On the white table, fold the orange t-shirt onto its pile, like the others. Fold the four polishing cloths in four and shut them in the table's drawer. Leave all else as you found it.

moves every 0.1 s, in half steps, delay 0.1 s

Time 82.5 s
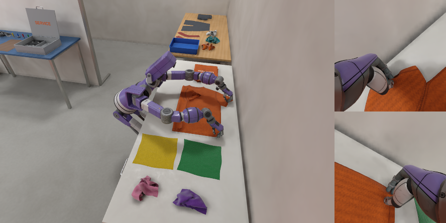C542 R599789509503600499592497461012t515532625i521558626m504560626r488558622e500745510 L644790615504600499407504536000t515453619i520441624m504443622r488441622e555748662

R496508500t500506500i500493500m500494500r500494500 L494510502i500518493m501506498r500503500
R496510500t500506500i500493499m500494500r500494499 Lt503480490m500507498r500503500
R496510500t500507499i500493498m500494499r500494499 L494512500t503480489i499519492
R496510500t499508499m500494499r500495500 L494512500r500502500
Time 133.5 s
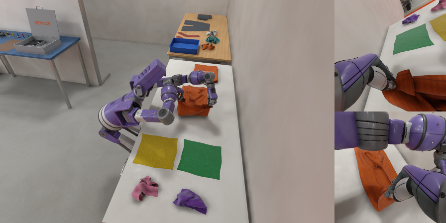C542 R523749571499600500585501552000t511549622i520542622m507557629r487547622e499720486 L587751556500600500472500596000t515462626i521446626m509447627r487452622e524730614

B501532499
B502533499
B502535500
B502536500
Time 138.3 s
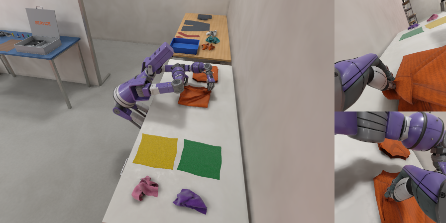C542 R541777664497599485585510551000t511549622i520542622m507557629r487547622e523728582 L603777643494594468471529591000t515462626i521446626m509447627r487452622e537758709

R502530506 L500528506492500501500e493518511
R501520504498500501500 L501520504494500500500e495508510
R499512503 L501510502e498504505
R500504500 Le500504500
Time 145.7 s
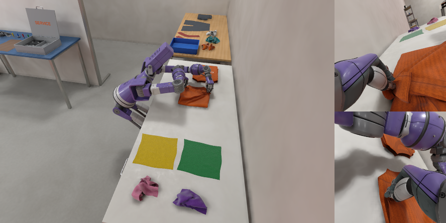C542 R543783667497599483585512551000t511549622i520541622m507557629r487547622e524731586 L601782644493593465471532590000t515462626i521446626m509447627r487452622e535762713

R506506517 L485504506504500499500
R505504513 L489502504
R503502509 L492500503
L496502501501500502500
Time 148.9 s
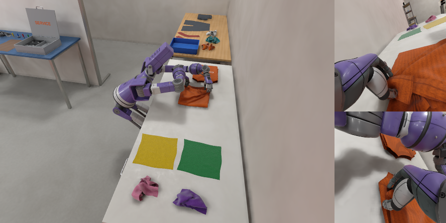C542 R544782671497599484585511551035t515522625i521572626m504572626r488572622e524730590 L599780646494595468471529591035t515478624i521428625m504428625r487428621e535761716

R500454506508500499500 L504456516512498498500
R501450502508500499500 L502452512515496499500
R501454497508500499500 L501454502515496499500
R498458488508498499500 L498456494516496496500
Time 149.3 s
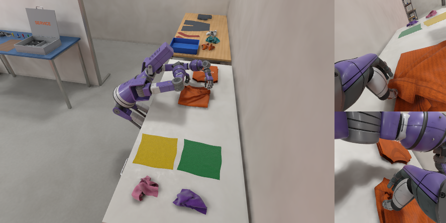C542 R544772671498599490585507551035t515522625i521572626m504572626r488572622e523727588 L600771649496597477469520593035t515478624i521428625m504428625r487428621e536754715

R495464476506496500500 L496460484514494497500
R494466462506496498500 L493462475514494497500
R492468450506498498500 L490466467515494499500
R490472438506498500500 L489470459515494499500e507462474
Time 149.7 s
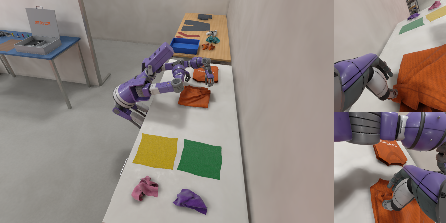C542 R543765664499600494584504554035t515522625i521572626m504572626r488572622e521725578 L598763645498599488466511593035t515478624i521428625m504428625r487428621e537747711

R488476428506498500500 L486474452514494497500
R489484423504498500500 L485480448514494497500
R488490428504498500500e470504424 L485486448512496498500
R490496444 L489492457508496499500
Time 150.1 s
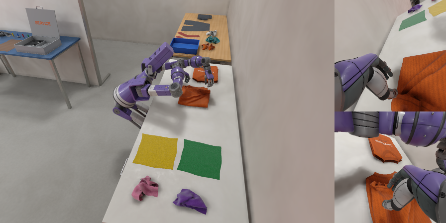C542 R540761649500600499583501555035t515522625i521572626m504572626r488572622e516726561 L595758635500600498462502592035t515478624i521428625m504428625r487428621e539741704

R494498460502498499500 L490496467
R497500480 L496498484502500499500
L500500494502500499500
hold
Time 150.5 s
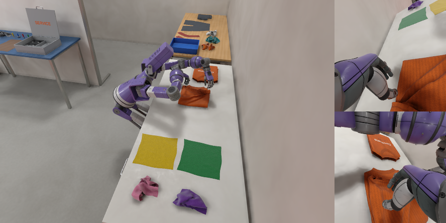C542 R539760643500600500583500556035t515522625i521572626m504572626r488572622e513727555 L594758630500600500461500592035t515478624i521428625m504428625r487428621e539739701

hold
B500499499
B504496489
B509491471
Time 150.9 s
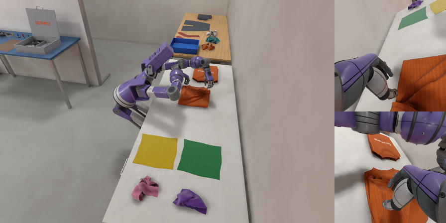C542 R539760642500600499584500555035t515522625i521572626m504572626r488572622e512727554 L594758628501600500462500592035t515478624i521428625m504428625r487428621e540739699

B514486455
B516483448
L499500498 B515485453
B510490468
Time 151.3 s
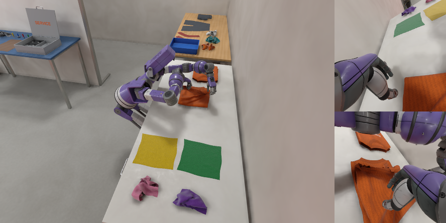C542 R543761619500600500590500543035t515522625i521572626m504572626r488572622e504727536 L596758598500600501475500597035t515478624i521428625m504428625r487428621e552739676

hold
hold
hold
R500500500
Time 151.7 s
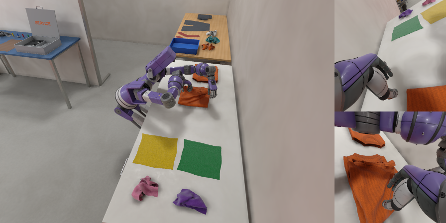C542 R543760616500600499591500541035t515522625i521572626m504572626r488572622e502727533 L595758594501600500477500597035t515478624i521428625m504428625r487428621e553739672

hold
hold
hold
R497506497500498500500t500497500i500503500m500503500r500503500 L498506501t500503500i500497500m500497500r500497500
R495512493502496499500t500496500 L498514501503498501500
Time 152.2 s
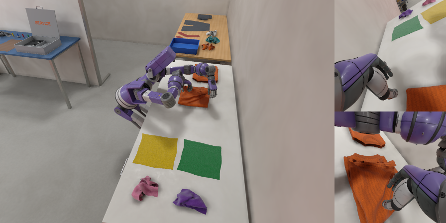C542 R543761616500600499591500541035t515522625i521572626m504572626r488572622e502727533 L595758593501600500477500597035t515478624i521428625m504428625r487428621e553740672

R492520490501492497500r500503500 L496522500505498502500
R489526487502488495500 L494528500505498502500
R486532484502486495500 L492536501507498502500
R484536480503486497500 L490542502507496502500
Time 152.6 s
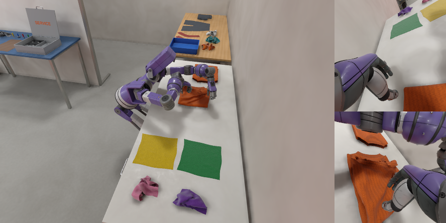C542 R541765613502600501588497547042t515518625i521575626m503575626r488576622e499732528 L594763594499600503475496597041t515481624i521425625m504425625r487425621e553742673

R484538478503486497500 L489544500507496502500
R484538478503484497500 L490544502507496502500
R484538480502484495500 L490542502508498504500
R485538482502486495500 L490540502508498504500
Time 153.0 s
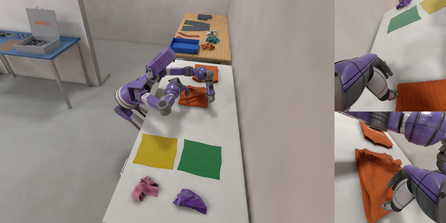C542 R538773609505600503582494557042t515518625i521575626m503575626r488576622e493740521 L592772594498600509473491596041t515481624i521425625m504425625r487425621e553746674

R487534481503486497500 L492540501507496502500
R487530483503488497500 L494532500507496502500
R491522488503492497500 L494524500
R495514491502494499500 L496518501503500501500
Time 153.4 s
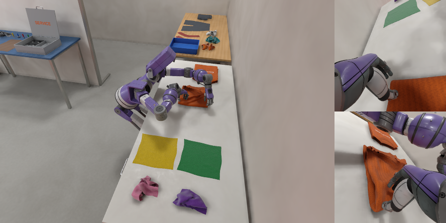C542 R535780605508599506576490564042t515518625i521575626m503575626r488576622e487746516 L590780594496599514471485595041t515481624i521425625m504425625r487425621e553749674

R497508497
L500502500
hold
hold
hold
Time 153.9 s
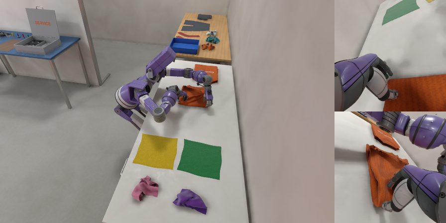C542 R535782605508599507575490565042t515518625i521575626m503575626r488576622e486747516 L590782595495599515471485595041t515481624i521425625m504425625r487425621e553750674

hold
R500502500 L500502500
R499506498 L500506500
R499512498 L501512502e500496506
R499516498 L499516503e500500506
R498518501 L499518503
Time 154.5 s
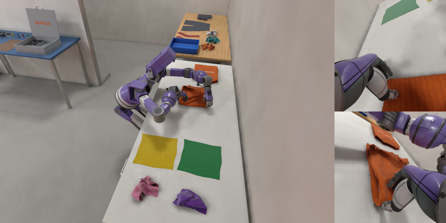C542 R534784605508599507575490565042t515518625i521575626m503575626r488576622e485748515 L590784595495599515471485595041t515481624i521425625m504425625r487425621e553750675

R498518501 L500518500
R500514500 L501514502
R499508498 L501508502
R499504498 L500504500
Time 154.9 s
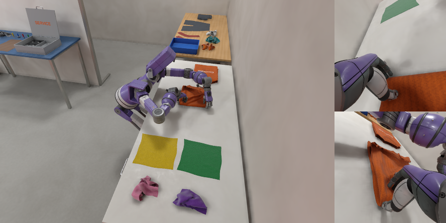C542 R534787604508599507575490565042t515518625i521575626m503575626r488576622e485750515 L590787595495599515471485595041t515481624i521425625m504425625r487425621e553752675

R500502500 L500502500
hold
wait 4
R500502500 L500502500
R500504500 L500504500
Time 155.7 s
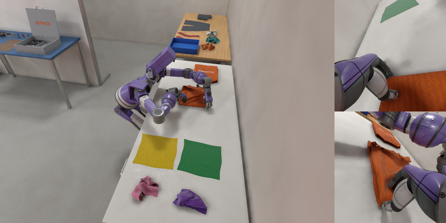C542 R534787604508599507575490565042t515518625i521575626m503575626r488576622e485750515 L590787595495599515471485595041t515481624i521425625m504425625r487425621e553752675

R500506500 L500506500
R500506500 L501506502
L499506503
R501504502 L498506501
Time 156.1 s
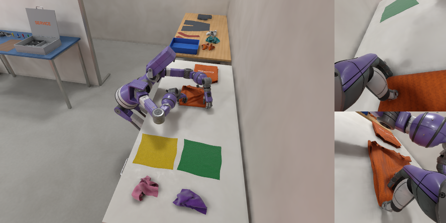C542 R534788604508599507575490565042t515518625i521575626m503575626r488576622e485750515 L589788595495599515471485595041t515481624i521425625m504425625r487425621e553752675

L500506500
R502504499t500500499m501501499 L500506500t500501500
L500506500
R500504500
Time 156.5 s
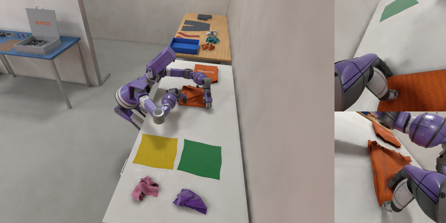C542 R534788605508599507575490565042t515518624i521575626m504575625r488576622e485751515 L589789595496599515471485595041t515481624i521425625m504425625r487425621e553753676

Rt499500500i499501499 Lm500499500
hold
Lt501501501
Rr500498500 Lm501498501
Rt501505499i500497500r500495500 Li500499500
Rt501509499i500495500m500498500
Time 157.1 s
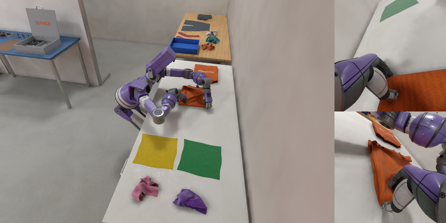C542 R534789605508599507575490565042t515519624i521575625m504575625r488574622e485751515 L589789595496599515471485595042t515482625i521425625m504424625r487425621e553753676

Rt501511499i500494500
Rt501511499i500494500m500497500r500497500 Lt500497500i500501500m500502500r500502500
Rt502519495i500488498m500493499r500497500 L501506502t500494500i500504501m499505500r500505500
R503504501t503529489i500481495m500489498r500496500 L499506503
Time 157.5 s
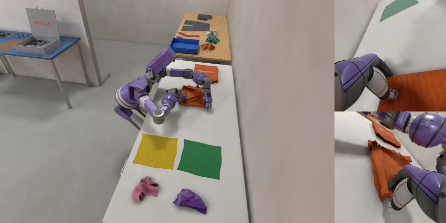C542 R534789605508599507575490565024t516532622i521569625m504572624r488571622e485751515 L589789595496599514471485595040t515480625i521425625m504426625r487426621e553753676

R503506501t503527488i500481494m500489497r500495500 Lt500494500i500505500m500505500r500504500
Rt502519492i500485495m500490498r500494500 L501508502t500494500i500507500m500505500r500504500
Ri499485495m500492498r500494500 Lt500493500i500507500m500505500r500504500
R500506500t502515494i499484495m500492499r500495500 Lt500493499i500506500m500506500r500504500
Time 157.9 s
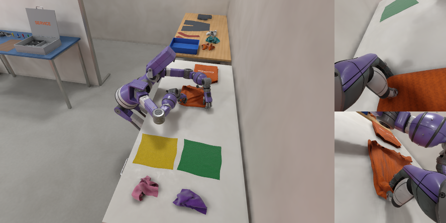C542 R535789605508599507575489565002t517546618i521562624m504563623r488565622e485751515 L589789596495599514471485595030t515477625i521432626m504432626r487432621e553753676

Rt502516492i499483494m500492498r500495500 Lt500497499i500507500m500506500r500504500
R499506498t502518492i499482494m500492498r500495499 Lt500497499i500507500m500506500r500504500
Rt502518491i499481493m500491497r500495499 L500508500i500507499m500506499r500504500
Rt502519491r500495499 Li500508499m500506499r500504500
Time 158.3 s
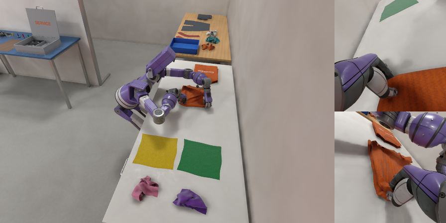C542 R535789605508599507575489566001t516546619i520562625m504561624r488562622e485751515 L589789596495599515471485595023t515477625i521439626m504438626r487437621e553753676

Ri500480492m501491497 Li500507499m500506499r500504500
Rt503520490r500496500 Lm500505500r500504500
R499508498m501491497 Li500506500m500505500r500504500
Ri500479492 Li500505500m500505500r500504500
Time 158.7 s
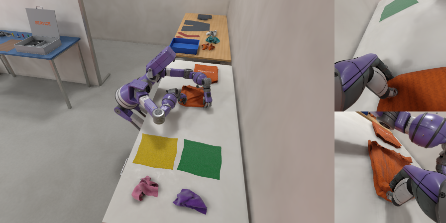C542 R535789605508599507575489566000t516546620i520562625m504560624r487559622e485751515 L589789596495599515471484595018t515477625i521445626m504443626r487442621e553753676

Rt503520489m500491497r500497499 Li500506500m500506500r500505500
R499506498t503521489r500496499 Li500507498m500506499r500505500
Ri501479492m501490497 Lm500506499r500505500
Ri501478492 L501508502m500506500r500505500
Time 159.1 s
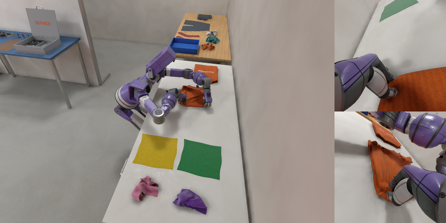C542 R535789605508599507575489566000t516546620i520562625m504560625r487558622e485751515 L589789596495599515471485595011t514477625i521453624m504449625r487447621e553753676

Rt503522489m501490496r500497499 Lt502481496i499506498m500503499r500506500
Ri498478491r500497499 Lt503467490i498512494m501506496
Rt502523488i498478491m500490496 Lt505457482i497519489m501509493
Rt502523487m500489495r500497500 L502508499t505460483i497520489m501510494
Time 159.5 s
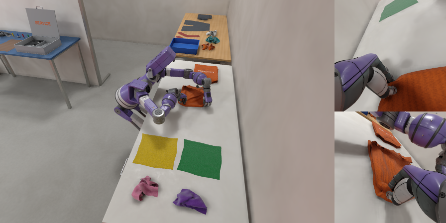C542 R535789605509599507575489566000t516546621i520561626m504559625r487556622e485751516 L589789596495599515471484594004t515471624i522453625m504451625r487453622e553753676

Rt503523487i500477490
Rt502524487 L503508501
R500508500 Lt505462483m503510495
Rm501490496r501498499 L501508502m503511495
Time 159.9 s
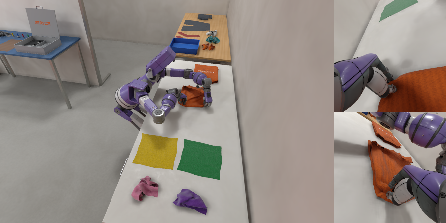C542 R535789605508599507575489566000t516546621i520561626m503558625r487555622e486751516 L589789596495599515471484595003t515470624i521452625m502452625r487453621e553753676

R502506499i500477490 Lt505462483
L503508503
R503508501r500498500 Lm502512494
Ri498477490 L501508504
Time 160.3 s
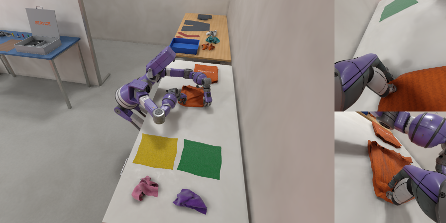C542 R535789605508599507575489565000t517546621i522560626m504558625r488554622e486751516 L589789596495599515471485595002t515469624i521452625m504452626r487453621e553753676

R501506502
Lt505461482
R501506502 L501508504
Rm501490495 L502508506
R501506502 L502510506
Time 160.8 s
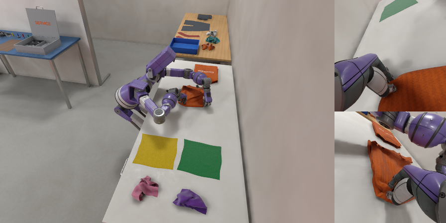C542 R535788606508599507575489565000t517546621i522560626m504557625r487554622e486751516 L589789596496599515471485595002t515469624i521451625m502453626r487453621e553753677

R501506504
L501508504
hold
hold
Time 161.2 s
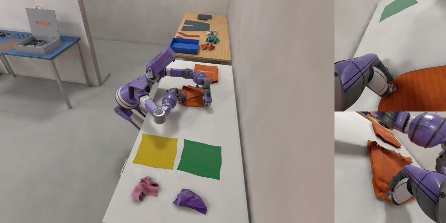C542 R535788606508599507575489565000t517546621i522560626m504557625r487553622e487751516 L589789597496599514471485595002t515469624i521451625m502453626r487453621e553753677

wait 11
R501498502 L502500506
R500490504 L503490508497498499500
R500478506499502503500 L505478509495498498500
R502464510 L505464509493500498500
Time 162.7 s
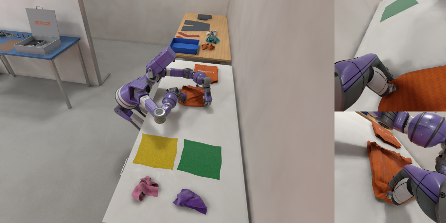C542 R535786607507600506575490565000t517546621i522560626m504557625r487553622e488750517 L589787598496599513470486595002t515469624i521451625m502453626r487453621e553753679

R500454513499502503500 L504452511493500498500
R501452515497504503500 L503448514492500496500
R502448518497504503500 L506446515490500497500
R502448518497504503500 L506448517490498497500
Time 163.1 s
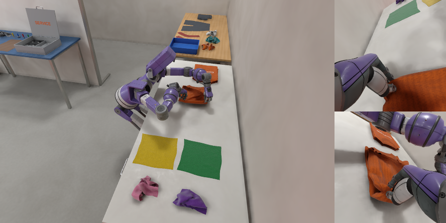C542 R536776610505600505577493563000t517546621i522560626m504557625r487553622e493743521 L590776600498600507470493595002t515469624i521451625m502453626r487453621e553750682

R503450520 L505450519493498498500
R504450522497504503500 L504448522492498496500
R503452525497504503500 L506450523492498496500
R503452526497504503500 L507452525491498499500e494482525
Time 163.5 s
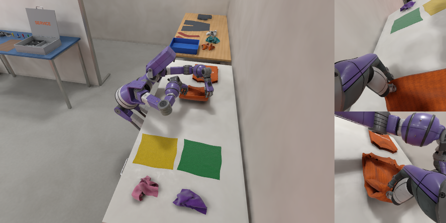C542 R536765614503600502579496561000t517546621i522560626m504557625r487553622e498735526 L592766605500600501469499595002t515469624i521451625m502453626r487453621e552747686

R504452528499504503500 L506452528491498499500
R505452530497504503500e519454535 L507452530492498496500e497492516
R504458528497504503500 L506458528492498496500e495488521
R505464524499504503500 L505466526493498498500
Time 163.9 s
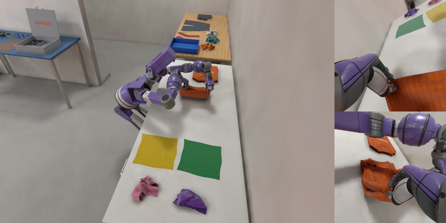C542 R537756620501600500581499559000t517546621i522560626m504558625r487553622e502726533 L593756610502600495468506594002t515468624i521451625m502453626r487453621e551744691

R503472520 L505472519
R501480515499502503500 L503482514497498499500
L502492506
R501498502
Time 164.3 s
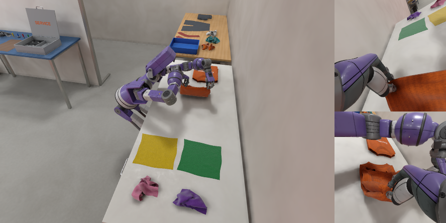C542 R537751623499600500582501558000t517546621i522560626m504558625r487554622e504723537 L593752613503600492467508594002t515468624i521451625m502453626r487453621e551742693

hold
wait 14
R502500499
R504500499
R506500500
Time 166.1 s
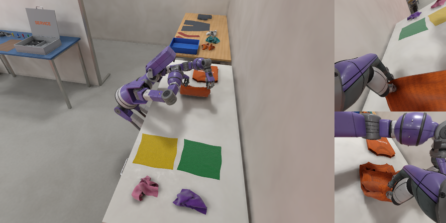C542 R538751623500600500582501558000t517546621i522560626m504558625r487554622e504723537 L593752613503600492467508594002t515468624i521451625m502453626r487453621e551742693

R506500500
hold
hold
hold
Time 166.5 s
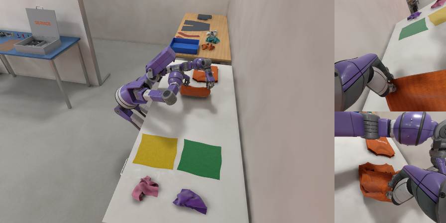C542 R539751623499600500582501558000t517546621i522560626m504557625r487553622e504723537 L594752613503600492466508594002t515468624i521451625m502453626r487453621e551742693

hold
R500496500 L500496500
R500488500e501498502 L498486501e500498494
R498476501e501492504 L498474501e500494487
R498466501499500498500e500484504 L498466501e497484486
R498458501e498474505 L500458500e496474484
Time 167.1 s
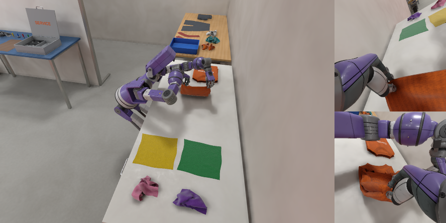C542 R539748623500600500582500558000t517546621i522560626m504557625r487553622e505721538 L593748613503600492467508594002t515468624i521451625m502453626r487453621e550740691

R500452500e498470507 L500452500e496470482
R500450500e496466506 L500450500e496466482
R500458500e495468504 L500456500e494464489
R499462498e495468504 L500460500499500498500e495466491
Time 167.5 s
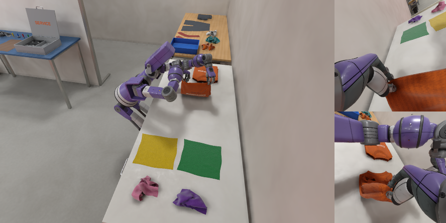C542 R539737623500600500581500558000t517546621i522560626m504557625r487553622e504714540 L593737613503600492467508594002t515468624i521451625m502453626r487453621e550733688

R500458500e495466504 L500458500e495464491
R500458500e495464504 L502458499e494462489
R500456500e495462504 L500456500e496460489
R500458500e494462502 L500458500e495462491
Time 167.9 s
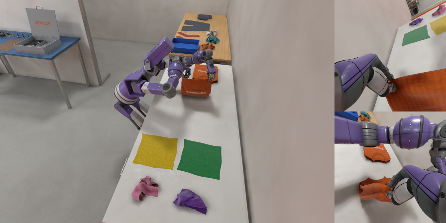C542 R539729623500600499582500558000t517546621i522560626m504557625r487553622e503706540 L593728613503600492467509594002t515468624i521451625m502453626r487453621e548725686

R498454501e495460504 L500454500e496460489
R500458500e495464504 L500460500e495462491
R500456500e495462504 L500456500e495458491
R500454500e495458504 L502452499e494456489
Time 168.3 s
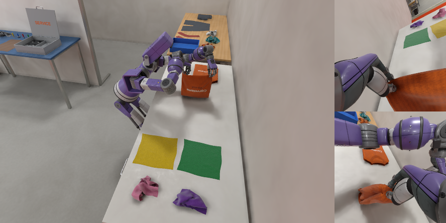C542 R539719623500600500582500558000t517546621i522560626m504558625r487553622e502698541 L593719613503600492467509594002t515468624i521451625m502453626r487453621e547716684

R500454500e495458504 L500454500e496456489
R500452500e495458504 L500452500e494456489
R500452500e495458504 L500454500e494456489
R500456500e494460502 L500456500e494456489
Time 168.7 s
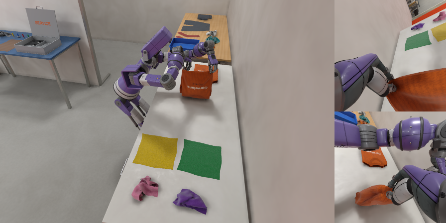C542 R539709623500600499582500558000t517546621i522560626m504558625r487553622e501689542 L593708613503600492467509594002t515468624i521451625m502453626r487453621e546707682

R500460500e492462501 L500462500e492460490
R500472500e494468500 L502474499e493468492
R502484499 L502484499500500500500e495482491
R502496499501500502500 L502498499501500502500e498496490
